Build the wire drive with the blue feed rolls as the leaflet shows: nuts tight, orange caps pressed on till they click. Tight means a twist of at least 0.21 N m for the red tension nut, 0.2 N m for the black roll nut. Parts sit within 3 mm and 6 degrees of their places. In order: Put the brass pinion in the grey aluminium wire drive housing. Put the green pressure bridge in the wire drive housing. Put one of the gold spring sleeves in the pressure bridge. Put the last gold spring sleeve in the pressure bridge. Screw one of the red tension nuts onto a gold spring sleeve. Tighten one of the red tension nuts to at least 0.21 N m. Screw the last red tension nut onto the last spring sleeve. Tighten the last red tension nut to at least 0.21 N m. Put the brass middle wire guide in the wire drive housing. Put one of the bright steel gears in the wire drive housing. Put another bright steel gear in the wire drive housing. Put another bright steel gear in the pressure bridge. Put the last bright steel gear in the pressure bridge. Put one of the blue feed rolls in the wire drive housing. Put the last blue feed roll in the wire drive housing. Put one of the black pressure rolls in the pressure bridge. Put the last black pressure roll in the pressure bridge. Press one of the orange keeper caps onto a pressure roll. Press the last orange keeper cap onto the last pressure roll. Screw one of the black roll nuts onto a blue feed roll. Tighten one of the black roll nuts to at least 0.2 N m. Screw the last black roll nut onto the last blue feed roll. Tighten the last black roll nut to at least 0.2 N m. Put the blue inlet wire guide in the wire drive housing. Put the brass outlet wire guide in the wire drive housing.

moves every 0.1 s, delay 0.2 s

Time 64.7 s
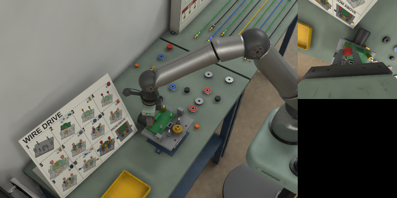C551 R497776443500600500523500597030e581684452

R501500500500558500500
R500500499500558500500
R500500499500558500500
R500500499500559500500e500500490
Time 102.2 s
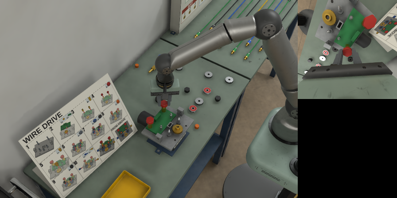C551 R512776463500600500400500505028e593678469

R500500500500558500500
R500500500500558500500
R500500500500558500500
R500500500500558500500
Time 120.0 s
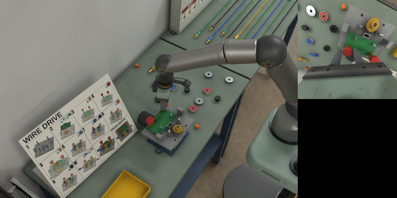C551 R512776463500600500484500401038e589678437

R500500500500450500500
R500500500500449500500
R500500500500449500500
R500500500500449500500
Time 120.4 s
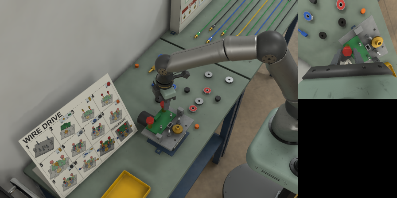C551 R512776463500600500539500408038e589677441

R500500500499449500500
R501500500499457500463
R500499500500477500500
hold
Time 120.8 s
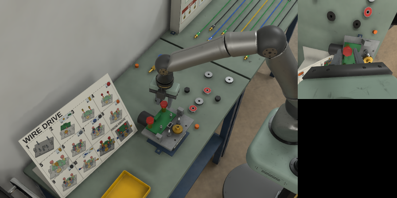C551 R512776463500600500596500471037e590677447

hold
R500499500500509500500
R500499500500531500500
R500499500500550500500
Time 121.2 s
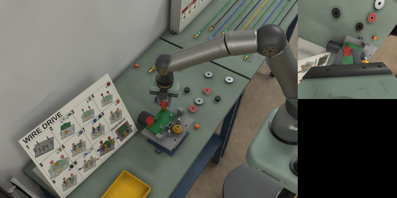C551 R512776463500600500598500481030e591676448

R500499500500556500500
R500499500500557500500
R500500500500557500500
R500500500500548500500
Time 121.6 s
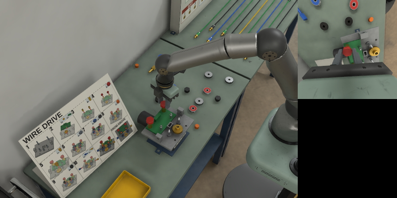C551 R512776463500600500561500421031e590677444

R500500500501525500500
hold
R501500500500502500500
hold
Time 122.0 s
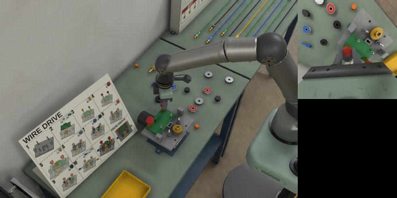C551 R511776463500600500511500401029e589678440

R500500500500501500510
R500500500500501500505
hold
hold
hold
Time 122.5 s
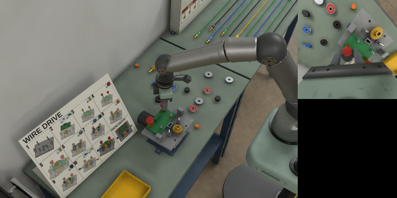C551 R511776463500600500511500401035e589678439

hold
R500489500
R500479501500499501500
R502480505499494508500
R504487510497489516492
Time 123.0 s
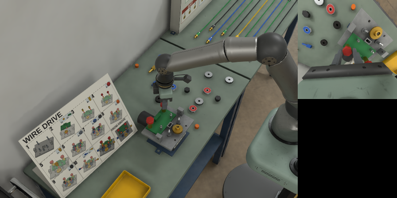C551 R511774463500600500510500401033e590677439

R506495513494485521500
R506501512492482523500
R506503512492481523500
R507505512491482522500
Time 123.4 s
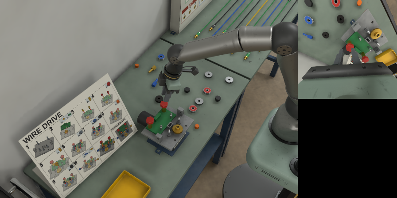C551 R513768466479598494525499403025e602670445

R507507511489483520500
R507508511488484519500
R509515511485482521500
R510523512483480521500
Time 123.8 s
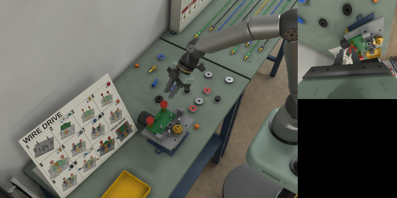C551 R516771471453584472551499414025e609668457

R506533509488486515500
R503540503495494507500
R501537499e476520516
R500528500
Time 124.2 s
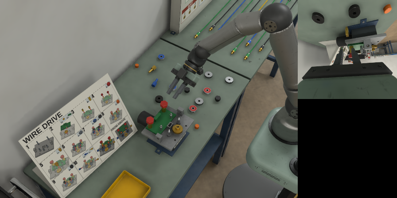C551 R520781476443561444570500429025e600676474

R500514500
R501504500
R501501500
hold
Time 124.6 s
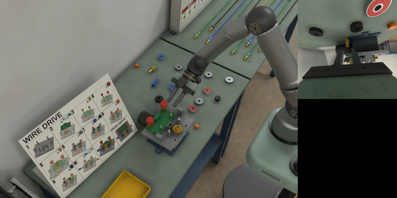C551 R520793476443559442571500430025e592682479

R499501499
R494506494499501500500
R488513487
R483517483500501500500
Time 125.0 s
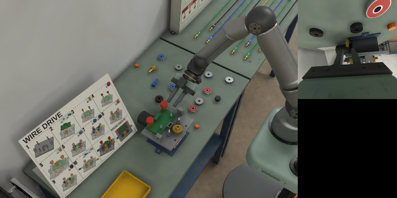C551 R520793476443559443571500430025e592683479

R483518483
R486514486
R491509491
R496504495
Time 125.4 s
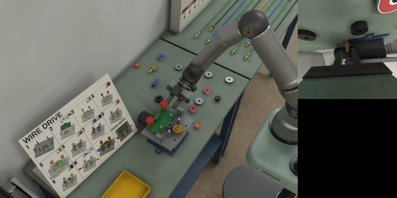C551 R513800469443559443570500429025e586687480

hold
hold
R500500500500500500475
hold
hold
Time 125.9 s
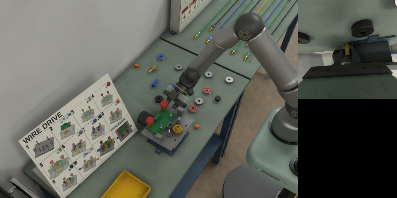C551 R511802467443559443570500429025e584689479

hold
hold
hold
R503498506
R507496513
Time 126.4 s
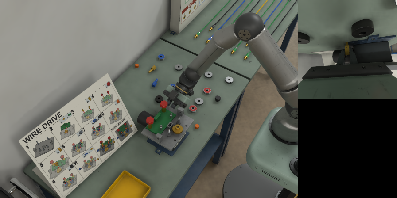C551 R511802467443559443570500429012e584689479

R511494517
R513491519
R517484522
R520475522
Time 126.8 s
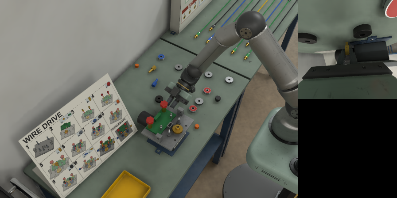C551 R514801471443559443570500429012e586688481

R519466513500499500500
R515459502500497500500
R512457491500495500500
R510459483500494500500
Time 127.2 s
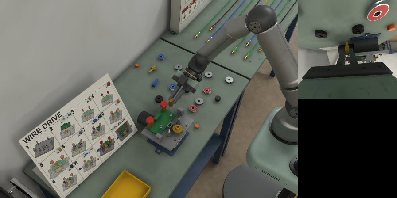C551 R522790480443559443571500429012e595681480

R507464475500493500500
R503469468500492500500
R498477462499493500500
R494485458499495500500
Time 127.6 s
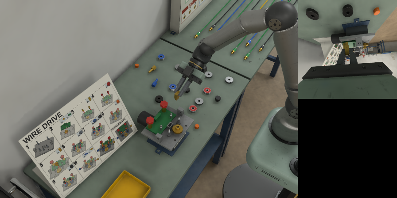C551 R526773473448559439576500435012e606672471

R488493457
R484501459500499500500
R484512466
R486521474
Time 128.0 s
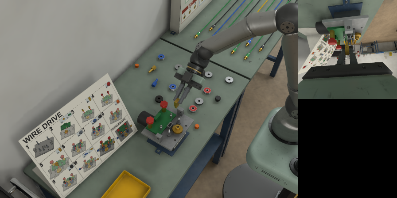C551 R523765455453559434581500441012e610669463

R491523485
R497521496
R500512500
hold
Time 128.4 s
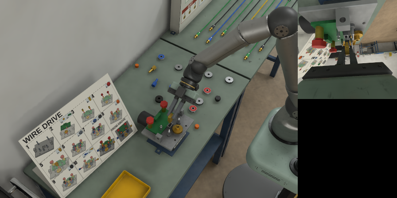C551 R517773443453559434581500442012e603671463

hold
hold
hold
hold
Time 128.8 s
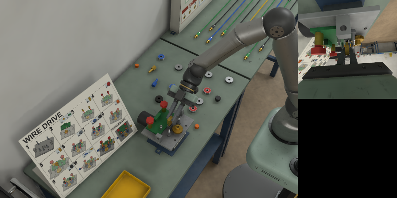C551 R517776443453559434581500442012e601673464

R500501501
R500503501
R500504500e496502498
R501505500
R501505500
R500505500
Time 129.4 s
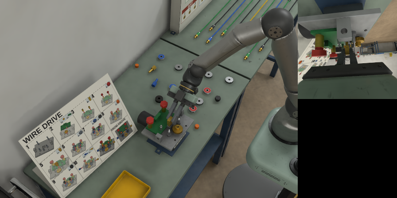C551 R517777443453559434581500442012e600673464

R499504500
R500504500
R500504500
R500503500
